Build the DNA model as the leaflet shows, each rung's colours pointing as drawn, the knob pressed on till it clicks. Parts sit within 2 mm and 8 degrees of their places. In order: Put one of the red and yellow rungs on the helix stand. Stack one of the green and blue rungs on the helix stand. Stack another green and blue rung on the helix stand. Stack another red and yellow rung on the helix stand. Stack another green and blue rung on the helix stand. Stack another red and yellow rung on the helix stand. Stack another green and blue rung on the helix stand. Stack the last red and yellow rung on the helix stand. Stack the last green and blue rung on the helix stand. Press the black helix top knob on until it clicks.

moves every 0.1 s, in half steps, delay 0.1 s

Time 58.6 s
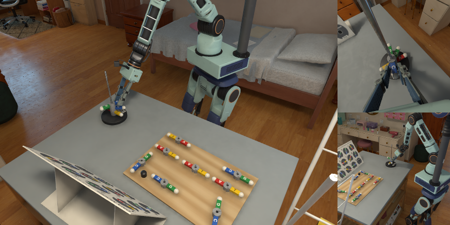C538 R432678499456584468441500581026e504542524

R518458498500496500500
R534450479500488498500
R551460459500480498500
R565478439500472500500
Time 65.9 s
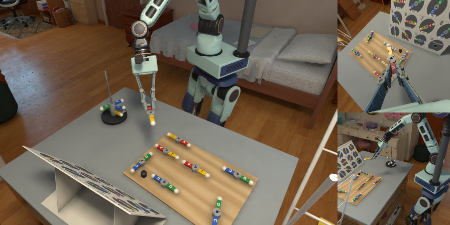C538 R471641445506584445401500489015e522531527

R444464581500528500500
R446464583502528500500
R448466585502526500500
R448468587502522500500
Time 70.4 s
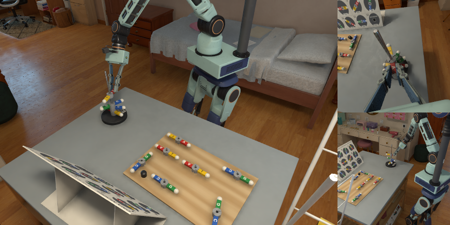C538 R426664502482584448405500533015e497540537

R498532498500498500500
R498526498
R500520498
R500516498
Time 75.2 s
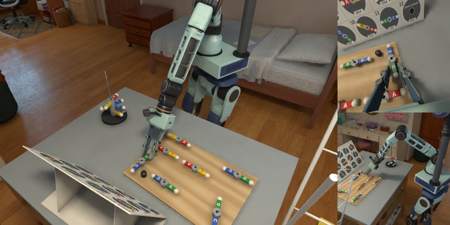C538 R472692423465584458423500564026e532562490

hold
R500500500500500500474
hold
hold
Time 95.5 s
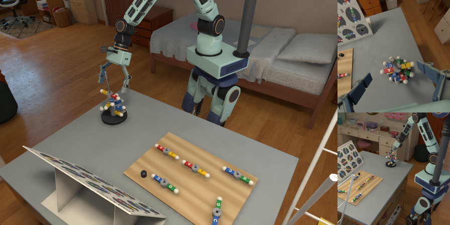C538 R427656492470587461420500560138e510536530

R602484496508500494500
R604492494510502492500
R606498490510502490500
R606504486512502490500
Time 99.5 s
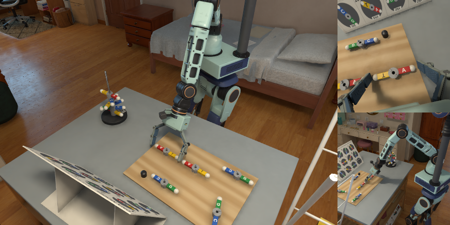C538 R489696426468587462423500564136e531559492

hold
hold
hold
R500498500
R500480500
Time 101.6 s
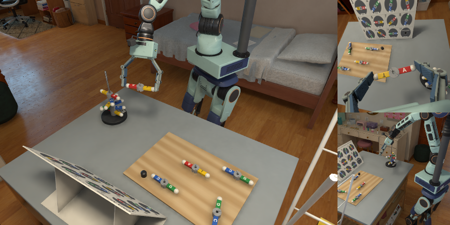C538 R463633460486587452404500527127e531525537

R436468577500480500500
R432480579500482500500
R430492577500484500500
R431500571500488500500
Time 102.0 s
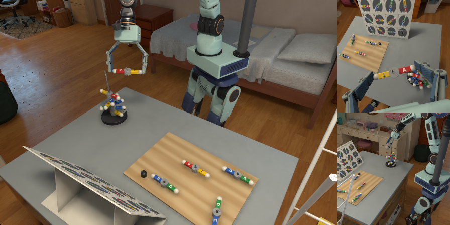C538 R448626476494587450401500511127e525525542

R437506563500490500500
R449510551500494500500
R457510543500496500500
R467508535502496502500
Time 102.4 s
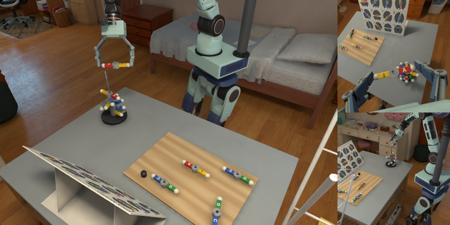C538 R433627492499586450400501503127e512530541

R475508527
R486504514500500500500
hold
hold
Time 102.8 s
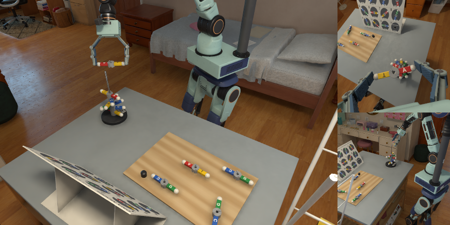C538 R429628496500587450400500501127e509532541

hold
hold
R490502490
R478504478500498500500
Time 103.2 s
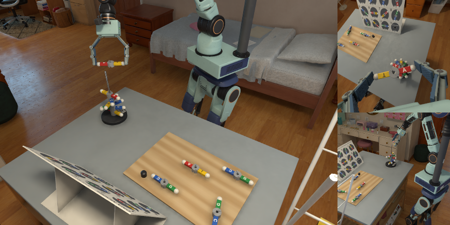C538 R429628496499587450400500501127e509532541

R473506475
R476506478
R484504486500500502500
R490506492
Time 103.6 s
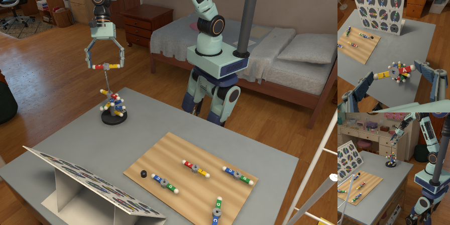C538 R423629491500587450400501500127e504536537

R496508496
R498510498
R500512500
R500514502
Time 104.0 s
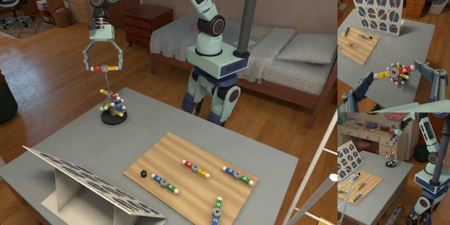C538 R422631490500587450400500500127e503537537

R500516502
R500516500
R500510500
hold
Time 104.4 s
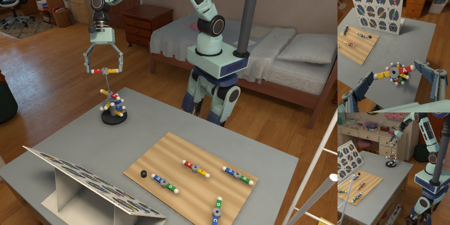C538 R422635490500587450400500500127e502537537

hold
R500520500
R500542498
R500556498e482518486
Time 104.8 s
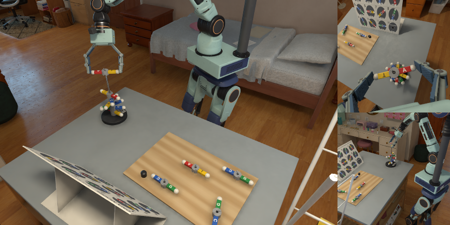C538 R422636491500587450400500500127e501538536

R500558500e480520484
R500556500
R500550500
R500546500
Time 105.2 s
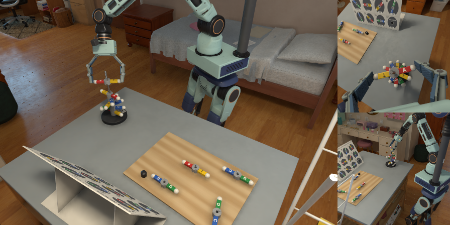C538 R422649490500587450400500500127e497542534

R500540500
R500534500
R500528500
R500520500
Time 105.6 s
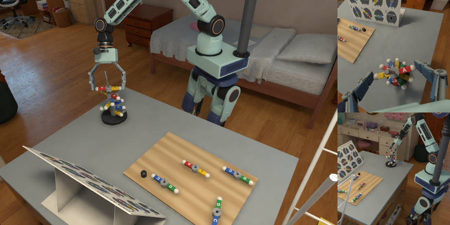C538 R422658490500587450400500500127e493545533

R500516500
hold
hold
R500506500500498498511
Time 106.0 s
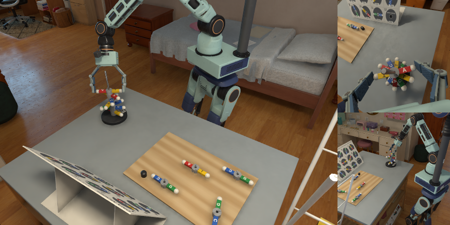C538 R422661490499587450400500500127e492547532

hold
R500502498500500500500
hold
R500488502
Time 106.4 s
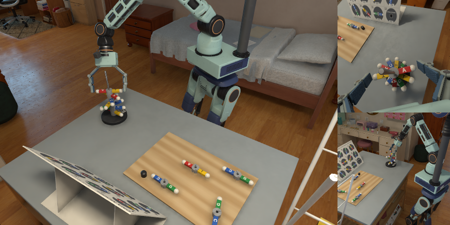C538 R422661490500587450400500500138e492547532

R498470506
R506450518500498500500
R519440532500496500500
R533446551500492500500
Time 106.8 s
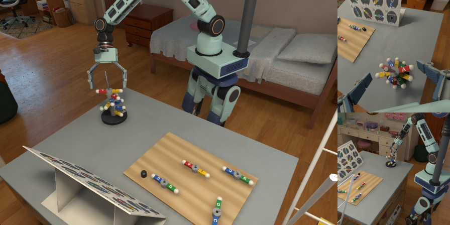C538 R423655492500587450400500499138e494544534

R553466569500490498500
R571484563500486498500
R587494532500484498500
R594500492500480498460
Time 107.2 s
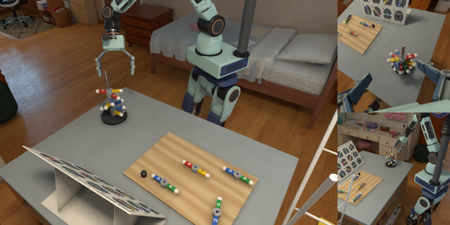C538 R436647506504587450400499490138e505533543

R587504452502476498460
R577506428502474498460
R570506415502472498460
R564506413500470498460
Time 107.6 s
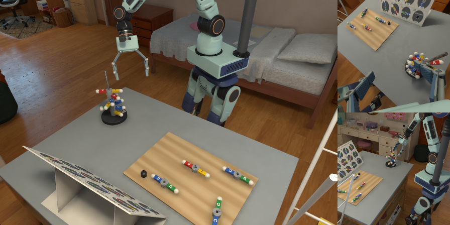C538 R453647497512587452403500475118e511530542

R562508411500468500460
R564512413498468500460
R566514415498470498460e505516460
R566516419498472498466e505518458
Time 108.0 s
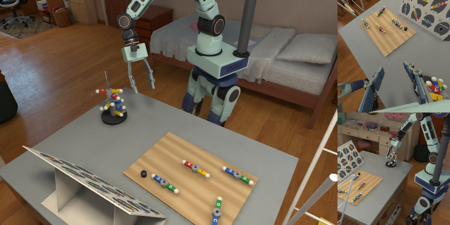C538 R467649478523587456412500453060e513532536

R568518419498472498500e503518460
R568518421496474498500e501516460
R571522425496476498500
R573524425496480498500
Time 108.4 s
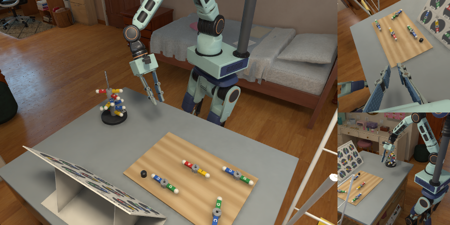C538 R483653460533586461424500435026e514536526

R573526427498484498500
R577526428498486498500
R577528428498488498500
R577530430498490500500
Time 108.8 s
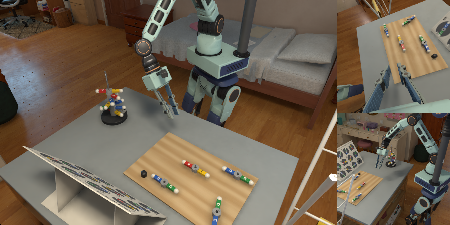C538 R502659442540585465434501425026e516542514

R579532430498494500500
R577532432
R575532434498500500500
R575534434
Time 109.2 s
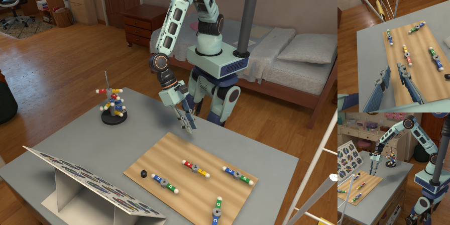C538 R517666429542584467437501422026e519546507

R575536434
R571536437
R565536443
R555534453
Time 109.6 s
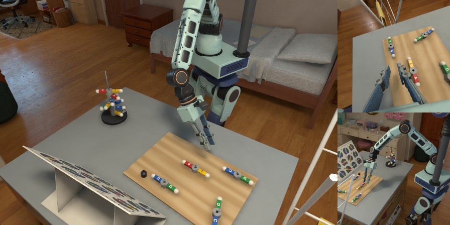C538 R535674413543584467437501422026e526556495

R545532461
R533528469
R526526477
R516518488
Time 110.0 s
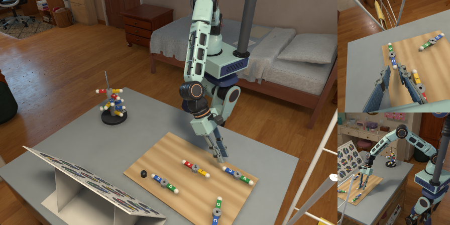C538 R544681406543584467437501422026e529561491

R506508496498500500500
R500500498
hold
hold
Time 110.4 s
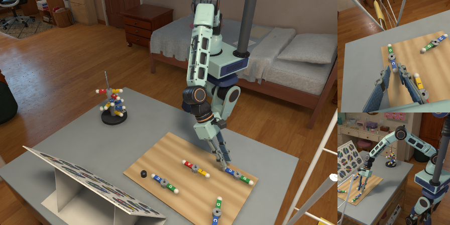C538 R546683404543584466437500422026e530563490

R506512498
R512524494
R514530492
R512528492
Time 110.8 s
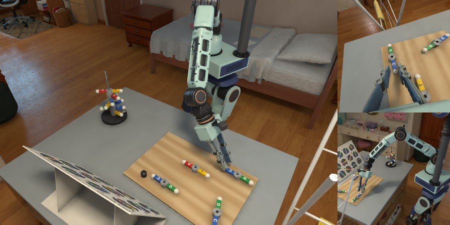C538 R548686403543584466437500422026e530565488

R510522492e512516490
R510518492e512514492
R508514494
R506510496
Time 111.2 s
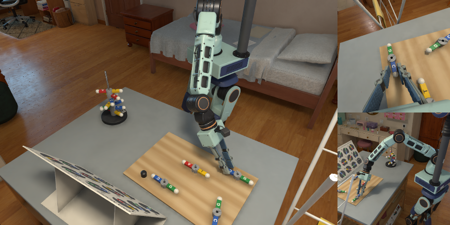C538 R550691402543584466437500422026e532569486

hold
hold
R500500500500500502474
hold
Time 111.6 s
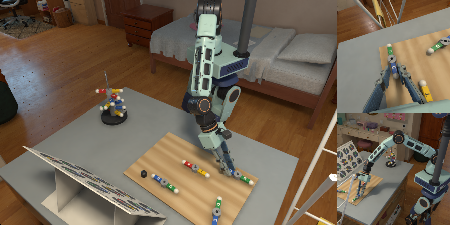C538 R551692401543584466437500422026e532570485

hold
hold
hold
hold
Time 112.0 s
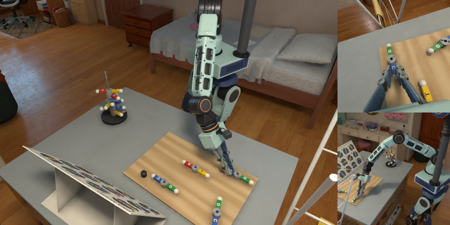C538 R551692401542584466437500422015e532570485

R500496500
R500480500
R498458500500502500500
R490436504500506500500
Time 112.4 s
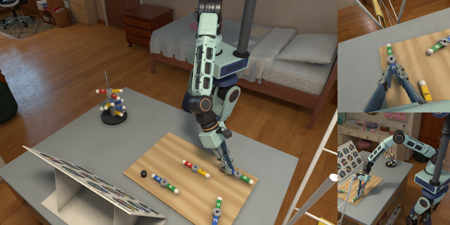C538 R551690401542584466437500422015e533569486

R476426512500510500500
R452424523500514498500
R433432531500518498500
R419440538500522498500
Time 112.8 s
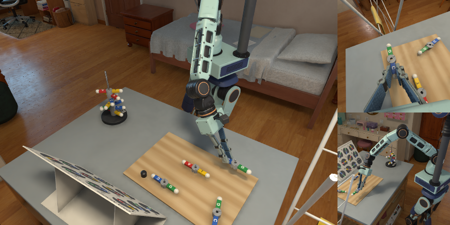C538 R543673405539584462430500429015e532554496

R415448542502524500500
R413454542502526500500
R413458540500530500500
R411460542500534500500
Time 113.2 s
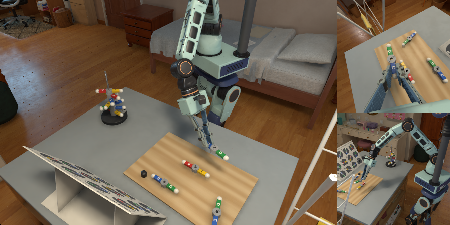C538 R527663412532584456419500441015e529546504

R415462544500536500500
R421466544500538500500
R429468541502538500500
R433470541502536500500
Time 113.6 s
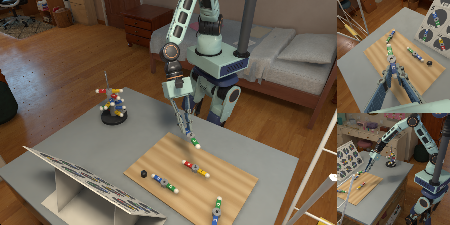C538 R506654423517584448405500469015e528536516

R437470543500536500500
R439472545500538500500
R443472543500538500500
R443472545502538502500
